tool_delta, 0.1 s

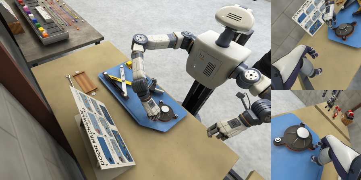R 143 769 443, 0 100 0, 71 0 -70, 19, tips 15 26 124, 14 77 126, 6 44 74, -10 40 66, -21 39 59. L 429 664 298, 0 100 1, 97 0 23, 47, tips 15 -16 124, 24 -78 125, 6 -78 125, -10 -41 66, -21 -39 60. Base. Camera 826, 5 77 63, 100 -6 0

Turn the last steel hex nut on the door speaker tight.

R497494500500500500495t500500500i501489499m500499499r500500500l500500500 L501500500500500500499t500500500i500500500m500500500r500500500l500500500 B500500500
